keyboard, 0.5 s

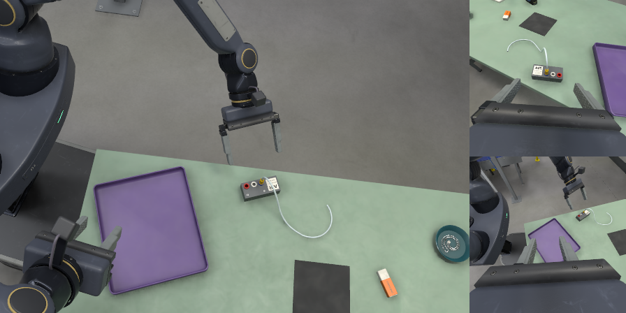R -160 719 190, 19 70 68, 96 0 -27, 46. L 123 972 450, 23 65 -72, -95 0 -30, 110. Camera 1050, 7 91 41, 100 -8 0

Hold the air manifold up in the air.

L> d5 f17 s15 e1
